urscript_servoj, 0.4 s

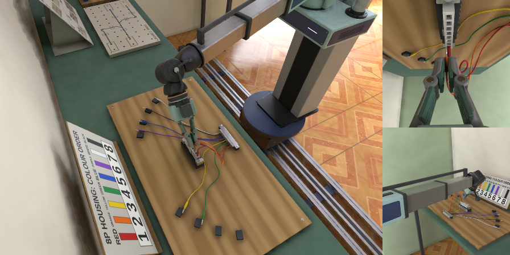R joints -15 85 201 191 -140 77 99, 869 369 93, 0 64 -77, -100 0 0, 5. Torso joints 658. Camera 1098 769 747, -30 -54 -78, -88 47 1
servoj([-0.2651, 1.4906, 0.201, 0.191, -2.4487, 1.3406, 1.7204])
rq_move(243)
set_torso([0.658])

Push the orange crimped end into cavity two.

servoj([-0.2659, 1.4851, 0.200, 0.191, -2.4480, 1.3390, 1.7204])
rq_move(255)
